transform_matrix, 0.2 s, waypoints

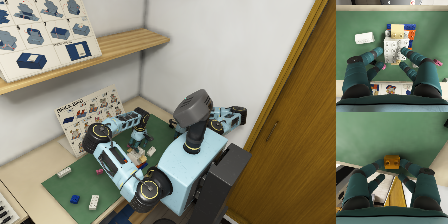R 308 -386 30, 0 0 -100, 28 -96 0, 30, tips 18 -22 131, 19 24 131, -19 23 131, -19 -23 131. L 385 -75 124, 0 -2 -100, -1 100 -2, 35, tips 19 26 130, 19 -26 131, -19 -26 131, -19 26 130. Base. Camera -180 582 1027, 43 -68 -59, -78 -61 14
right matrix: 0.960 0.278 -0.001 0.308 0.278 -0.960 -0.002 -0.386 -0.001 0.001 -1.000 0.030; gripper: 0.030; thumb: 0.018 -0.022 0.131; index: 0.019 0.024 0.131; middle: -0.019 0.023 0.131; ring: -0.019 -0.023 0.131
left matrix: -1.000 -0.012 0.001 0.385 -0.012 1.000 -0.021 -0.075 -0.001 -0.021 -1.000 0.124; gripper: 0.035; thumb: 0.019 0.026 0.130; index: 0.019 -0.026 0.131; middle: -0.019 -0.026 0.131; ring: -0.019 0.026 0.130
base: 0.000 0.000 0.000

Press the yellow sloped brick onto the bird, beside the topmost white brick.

right matrix: 0.963 0.270 -0.002 0.308 0.270 -0.963 -0.001 -0.386 -0.002 0.000 -1.000 0.030; gripper: 0.026; thumb: 0.018 -0.021 0.131; index: 0.019 0.023 0.131; middle: -0.019 0.018 0.131; ring: -0.019 -0.019 0.131
left matrix: -0.999 0.049 -0.001 0.399 0.049 0.999 -0.020 -0.048 0.000 -0.020 -1.000 0.130; gripper: 0.039; thumb: 0.019 0.028 0.131; index: 0.019 -0.027 0.131; middle: -0.019 -0.027 0.131; ring: -0.019 0.028 0.131
